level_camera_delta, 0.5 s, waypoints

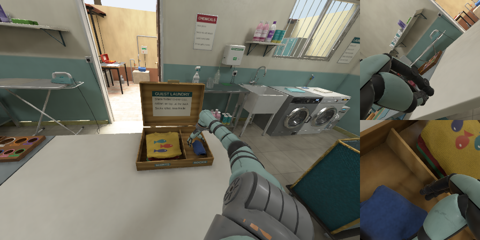R 151 553 602, 33 94 5, -93 34 -14, 81, tips 12 -10 103, 18 88 104, 3 89 105. L -423 513 -52, -35 82 45, 51 57 -64, 0, tips 11 -42 101, 21 -40 103, 2 -40 105. Base. Head -49 29. Camera 1427, 4 53 85, 100 -7 0

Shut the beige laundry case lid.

R494442501499509512500t500499500i500500500m500500500 L500500500500500500500t496504501i500501500m499498501 B500500500 E501500
